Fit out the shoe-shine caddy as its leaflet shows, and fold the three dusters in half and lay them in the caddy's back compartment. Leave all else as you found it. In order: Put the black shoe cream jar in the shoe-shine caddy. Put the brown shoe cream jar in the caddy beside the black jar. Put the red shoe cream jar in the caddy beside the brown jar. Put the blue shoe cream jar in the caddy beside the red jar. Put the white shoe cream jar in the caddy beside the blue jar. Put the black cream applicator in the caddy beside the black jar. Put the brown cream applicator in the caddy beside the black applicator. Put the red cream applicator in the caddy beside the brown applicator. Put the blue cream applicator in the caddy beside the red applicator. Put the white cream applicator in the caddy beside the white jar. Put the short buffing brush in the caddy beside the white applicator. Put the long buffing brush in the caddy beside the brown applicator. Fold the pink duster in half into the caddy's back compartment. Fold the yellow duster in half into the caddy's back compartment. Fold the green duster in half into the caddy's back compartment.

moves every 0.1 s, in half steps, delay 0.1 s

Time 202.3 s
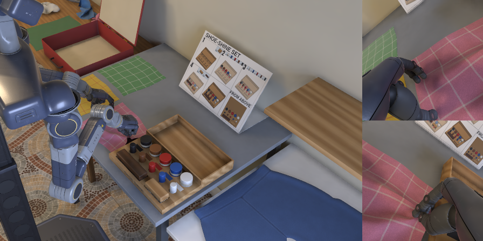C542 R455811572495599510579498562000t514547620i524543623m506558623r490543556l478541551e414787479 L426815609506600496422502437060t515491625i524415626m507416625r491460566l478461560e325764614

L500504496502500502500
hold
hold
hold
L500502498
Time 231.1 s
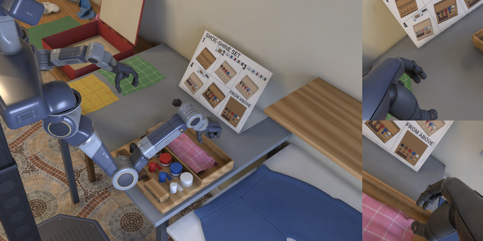C542 R535787544497600507577498563029t515525625i523568626m507569625r490541566l479539559e461775487 L451782616506600497423503437060t515491624i524416625m506416625r490460566l479461559e360761629

R479518514 L423498550e410502481
R479518514498500498500 L423498550e411498475
R479520514498500496500 L423500550e412494471
R481520512496498496500 L423498550502502500500
R485520510 L423498550
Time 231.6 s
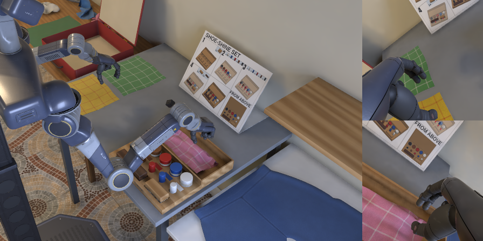C542 R530792548500600504577498563029t515525625i523568626m507569625r490541566l479539559e456778488 L430782630505600497423502437060t515491624i524416625m506416625r490460566l479461559e334762622

R489520507498500498500 L423500550
R490522505 L423500550
R494522503 L423498552e440478464
R498518500 L423498552
R498516500 L427496548e464492464
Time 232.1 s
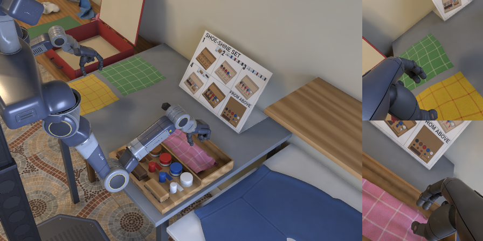C542 R527798550501600502577498564029t515525625i523568626m507569625r490541566l479539559e452780488 L410782645506600497422503438060t515491624i524416625m506416625r490460566l479461559e315758611

R498512498 L445496536502500500500e521556450
R498508498 L462500522e553580450
R500506498 L473502515e543552469
R500506498 L473500515e526526483
R500504498 L473500515e521518488
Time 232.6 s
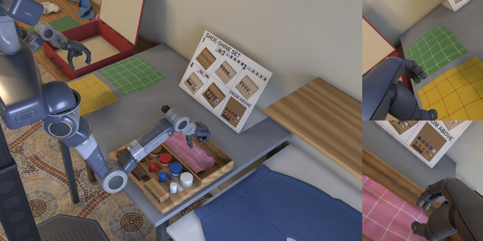C542 R527801551501600502577498564029t515525625i523568626m507569625r490541566l479539559e451780488 L396782654506600498422503438060t515491624i524416625m506416625r490460566l479461559e317768599

R498504498 L466500520e519516490
R498506498 L455500527e517514492
R500508498 L453498529e516510496
R500506498 L460498524e516508500
R500506498 L472498517e516508502
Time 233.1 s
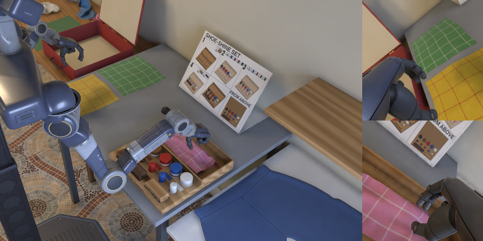C542 R527803551501600502577498564029t515525625i523568626m507569625r490541566l479539559e450781488 L386782661506600498422503438060t515491624i524416625m506416625r490460566l479461559e322773595

L483498510e514506503
L490500503e508504503
Le506502501
L498498498
hold
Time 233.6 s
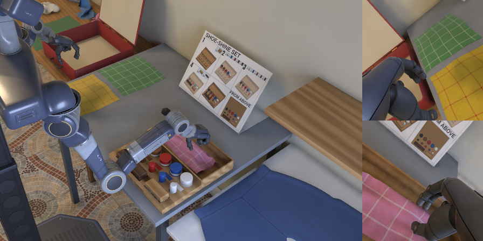C542 R527804551501600502577498564029t515525625i523568626m507569625r490541566l479539559e450781488 L382782664505600497422503438060t515491624i524416625m506416625r490460566l479461559e325775595

hold
R498500498
hold
R500502496 L502500496
hold
R500500496
L500498496
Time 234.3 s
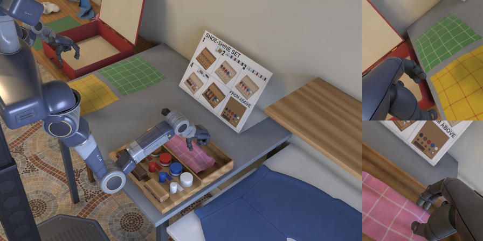C542 R527804550501600502577498564029t515525625i523568626m507569625r490541566l479539559e450781488 L382782663505600498422503438060t515491624i524416625m506416625r490460566l479461559e325775595

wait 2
R500500498
R500502498
R500504500
R500506500
R502508500
R502508500
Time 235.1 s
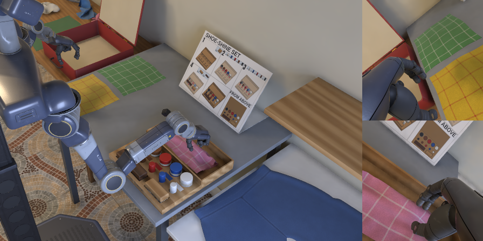C542 R527805551501600502577498564029t515525625i523568626m507569625r490541566l479539559e450781488 L382782663505600498422503438060t515491624i524416625m506416625r490460566l479461559e325775595

R502508502
R502510502
R502510500
R502510500
R502510502
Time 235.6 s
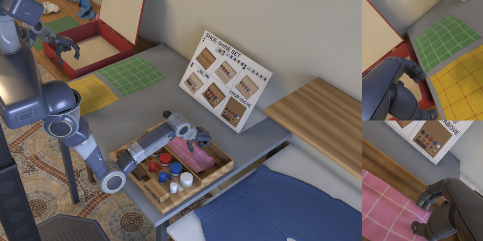C542 R528808551501600502577498564029t515525625i523568626m507569625r490541566l479539559e450781488 L382782663505600498422503438060t515491624i524416625m506416625r490460566l479461559e325775595

R502510502
R504508500
R504508500
R502510502
R502510502
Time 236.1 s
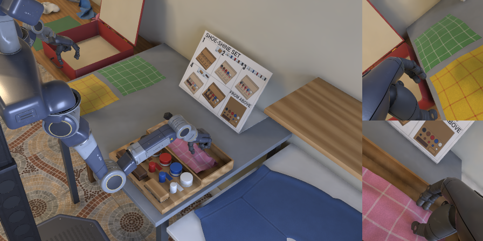C542 R529811552501600502577498564029t515525625i523568626m507569625r490541566l479539559e450781488 L382782663505600498422503438060t515491624i524416625m506416625r490460566l479461559e325775595

R502508500
R502506500
R500506500
hold
R500504498
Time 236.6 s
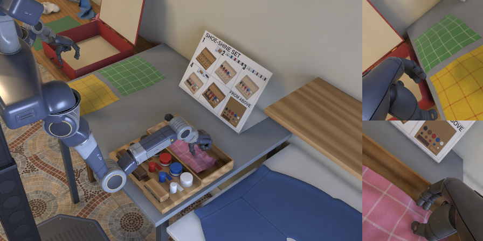C542 R530813553501600502577498564029t515525625i523568626m507568625r490541566l479539559e450781488 L382782663505600498422503438060t515491624i524416625m506416625r490460566l479461559e325775595

R500500498
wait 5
R500498498
hold
hold
R500494498
R500488498
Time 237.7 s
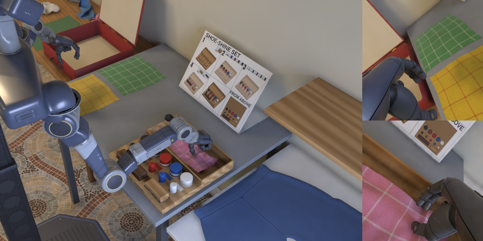C542 R530813553501600502577498564029t515525625i523568626m507569625r490541566l479539559e450781488 L382782663505600498422503438060t515491624i524416625m506416625r490460566l479461559e325775595

R500478498
R498470496
R498458496
R498448496
R496436496
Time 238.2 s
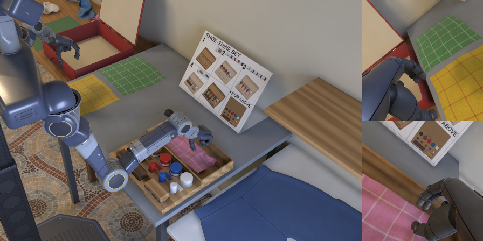C542 R530805552502600502577498564029t515525625i523568626m507569625r490541566l479539559e452780489 L382782663505600498422503438060t515491624i524416625m506416625r490460566l479461559e325775595

R494430499
R486430503
R475440511
R456460523
R438480537
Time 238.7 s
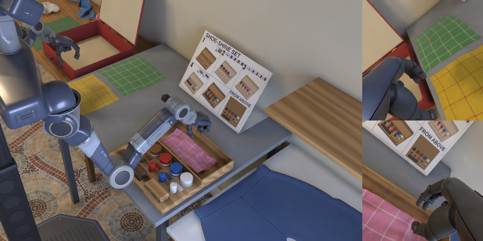C542 R527790553502600502577497564029t515525625i523568626m507569625r490541566l479539559e457777490 L382782663505600498422503438060t515491624i524416625m506416625r490460566l479461559e325775595

R428494542
R424500544
R424500546e485508508
R424500546
R424500544500502502500
